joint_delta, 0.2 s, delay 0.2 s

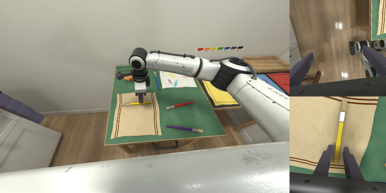R joints 75 14 -84 87 76 -91 -17, 459 -16 860, 0 0 -100, 100 -3 0, 28. L joints 18 113 -2 130 118 -89 35, 288 368 1054, 0 0 -100, 0 -100 0, 128. Torso joints 365. Base. Head -6 54. Camera 142 -7 1324, 58 -6 -81, -10 -100 0

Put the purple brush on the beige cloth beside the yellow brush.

R501590519638518466570500 B500500500 E499500
